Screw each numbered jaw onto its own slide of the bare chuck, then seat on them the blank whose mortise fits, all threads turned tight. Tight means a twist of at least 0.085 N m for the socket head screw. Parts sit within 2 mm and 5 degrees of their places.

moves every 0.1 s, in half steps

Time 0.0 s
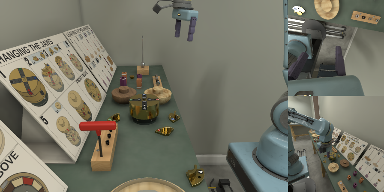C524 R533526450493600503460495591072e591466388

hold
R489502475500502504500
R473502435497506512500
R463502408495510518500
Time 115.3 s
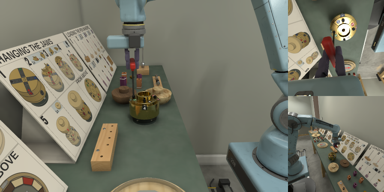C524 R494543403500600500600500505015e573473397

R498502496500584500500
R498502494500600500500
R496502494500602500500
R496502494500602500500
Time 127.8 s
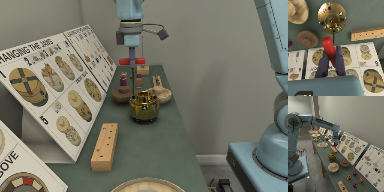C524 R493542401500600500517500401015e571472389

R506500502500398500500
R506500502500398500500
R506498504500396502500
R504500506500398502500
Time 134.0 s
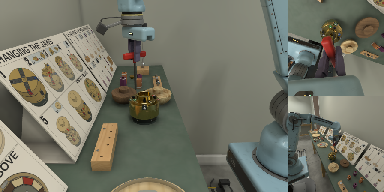C524 R493537405500600500431500573015e570472381

R502482502500402500500e507498516
R504482502500402500500e507498516
R504482502500404500500e507498512
R504482502502402500500
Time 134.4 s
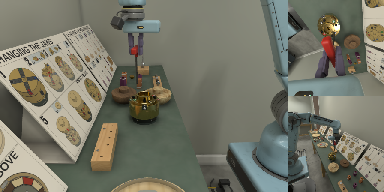C524 R494533405500600500400500508015e572471384

R504482504502402500500
R506484506500402500500
R510488507500404498500
R512490509500402500500
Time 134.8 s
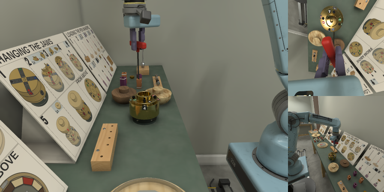C524 R495529407500600500421500439015e573471385

R511496511500400500500
R513502513500402500500
R513506511500400500500
R514510509502398500500
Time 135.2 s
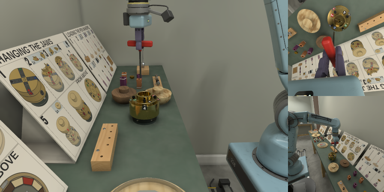C524 R498530409500600500483500401015e576470387

R512514509502396500500
R510514509500398500500
R510514509500400500500
R510516507500396500500
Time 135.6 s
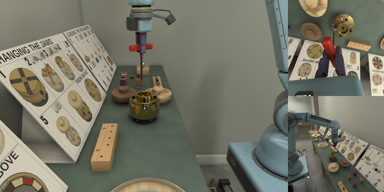C524 R500533411500600500556500417015e578470388

R510516507500396500500
R508516506500398500500
R506516504500398500500
R506518504500396500500e505500518
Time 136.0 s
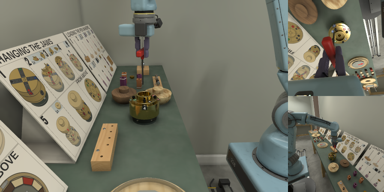C524 R502537412500600501598500480015e579470390

R506518506498398500500
R504520506498400500500
R502520502500406500500
R502514500500442500500
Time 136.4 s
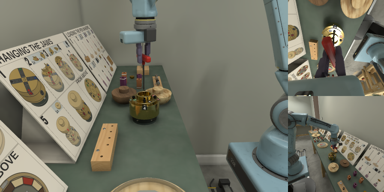C524 R503541413500600500588500548015e579470394

R502504500500480500500
hold
hold
R498502500
R498504500
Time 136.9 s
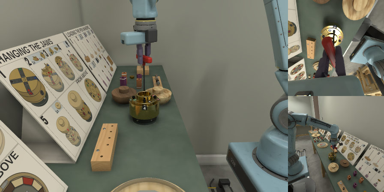C524 R503541413500600500586500551015e579470394

R500508500
R500512500
hold
R500504500
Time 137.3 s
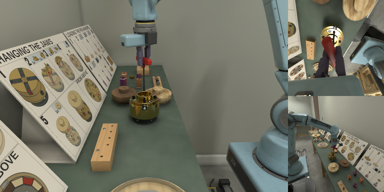C524 R503543413500600500586500551015e579470394

hold
hold
R500502498500542500500
R500502496500586500500
R500500494500602500500
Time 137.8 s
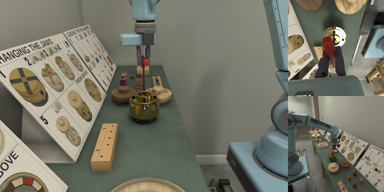C524 R503543412500600500599500513015e579470393

R500500494500602500500
R498500492500602500500
R496500494502600500500
R496500494502600500500
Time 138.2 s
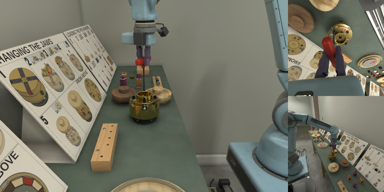C524 R502543411501600500581499441015e578470390

R494502496500600502500
R494500496500600502500
R492500498500600500500
R492500498500600500500
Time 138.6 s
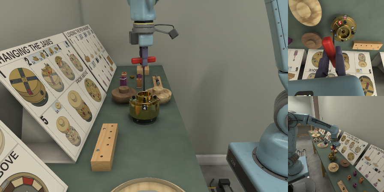C524 R501543410501600500519500402015e577470388

R492500500500600502500
R492500502500604502500
R492500502500606500500
R492502504500604500500
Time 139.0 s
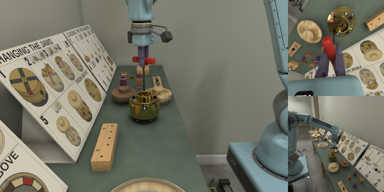C524 R500543410501600500445501417015e575470386

R494500504500604502500
R496500506500604502500
R496500506500604500500
R496502508500604500500
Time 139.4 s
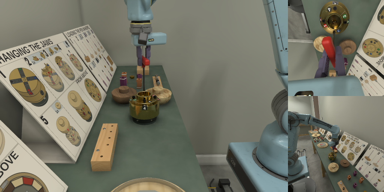C524 R499543412501600500402501480015e573470385

R498500508500604502500e498502500
R500500508500604502500
R502500508500604502500
R502502506500604500500
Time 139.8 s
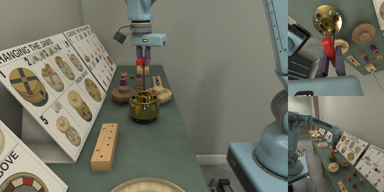C524 R499543413501600500416501555015e573471384

R504502504500606500500
R504500504502606500500
R506500502502604502500
R506502502500602502500
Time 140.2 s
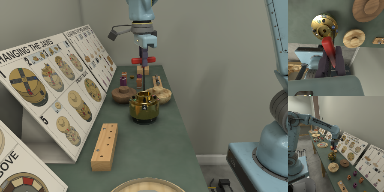C524 R501543414500600500479500598015e572471382

R506502502500590502500
R502502500500550500500
hold
hold
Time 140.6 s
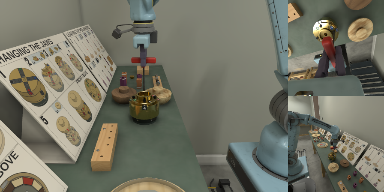C524 R501543414500600500511500599015e572471380

R498494500500494502500
R498490500500482502500
R496488500500448502500
R494492500500416500500
